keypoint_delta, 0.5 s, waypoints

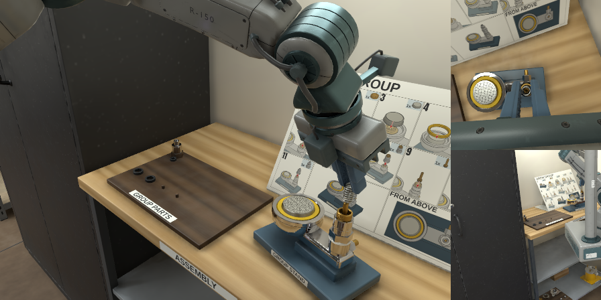R 181 277 449, 38 89 24, 54 0 -84, 13. Camera 468, 0 45 89, 100 0 0

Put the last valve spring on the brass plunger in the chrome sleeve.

R499528499507499489493500511
